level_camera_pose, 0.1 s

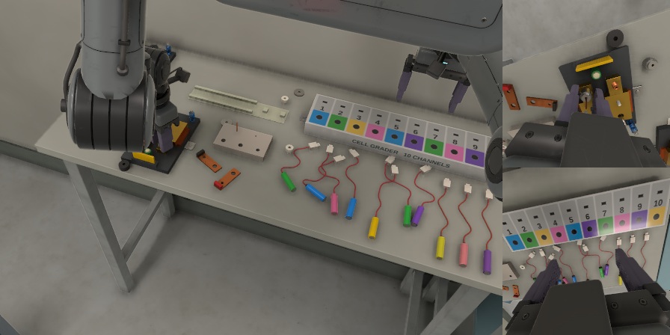R 373 634 718, 0 100 0, 94 0 -33, 94. L -184 771 714, 0 100 0, -68 0 74, 26. Base. Camera 819, 2 77 64, 100 -2 0
R593658430500600500594500467094 L454693429500600500432500574026 B500500500

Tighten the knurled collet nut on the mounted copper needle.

L454693429500600500432500574014
